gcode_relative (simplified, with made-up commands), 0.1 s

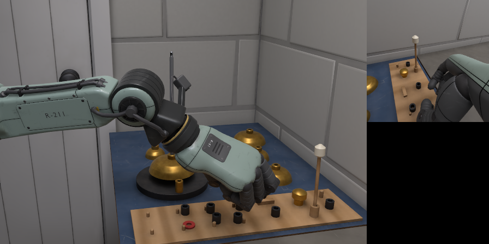R 677 -182 61, 36 36 -86, 71 -71 -1, 13, tips 22 34 129, 23 79 130, 8 53 89, -13 49 80. Base. Camera 410 -749 400, 26 91 -32, 96 -27 0

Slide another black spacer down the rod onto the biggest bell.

G91 G1 X13.1 Y-6.1 Z-4.7 A0.1 B-0.3 C-1.1 S12.7
